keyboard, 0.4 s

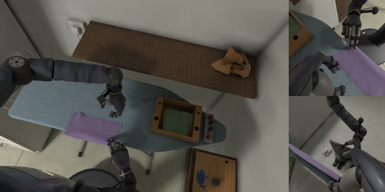R -95 950 234, -35 44 83, -18 -90 40, 37, tips 15 21 125, 24 73 126, 7 73 126, -10 40 66, -22 39 59. L -118 844 367, -57 82 3, -73 -53 43, 38, tips 15 -20 124, 24 -74 125, 6 -74 125, -10 -40 66, -21 -39 59. Base. Camera 1833, 6 88 47, 100 -7 0

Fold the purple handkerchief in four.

R> r1 w1 x11 thumb 0 6 0 index 0 -6 0 middle 0 -6 0
